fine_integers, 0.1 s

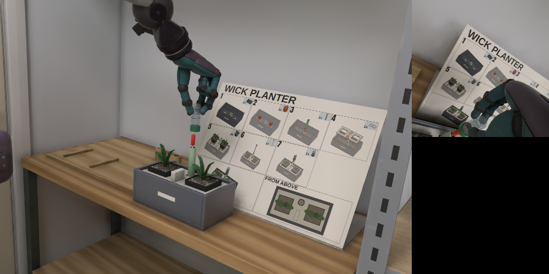R 506 -238 231, 4 -4 -100, 86 -50 6, 11, tips 15 33 124, 23 58 125, 6 59 125, -10 43 56, -22 42 51. Base. Camera -313 -588 410, 90 35 -26, 38 -92 7
50571,-23802,23093,26753,15426,299,1064,1506,3287,12420,2335,5823,12534,551,5879,12510,-1045,4329,5557,-2205,4190,5069,0,0,0

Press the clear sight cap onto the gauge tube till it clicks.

50608,-23742,23041,26750,15422,297,0,1720,5114,11732,2172,4858,12149,529,4943,12106,-1068,4362,5534,-2135,4102,5130,-14,-7,0
